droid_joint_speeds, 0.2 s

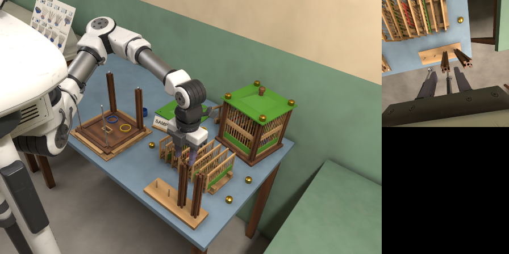R joints -29 108 85 129 72 82 -98, 532 -223 253, 0 0 -100, 0 -100 0, 42. Torso joints 678. Base. Camera 13 -609 889, 63 46 -63, 63 -78 7

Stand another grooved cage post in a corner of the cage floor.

[0.03, -0.05, 0.13, 0.03, 0.12, -0.07, -0.03, 0.62, -0.001, 0.000, 0.000, 0.00]
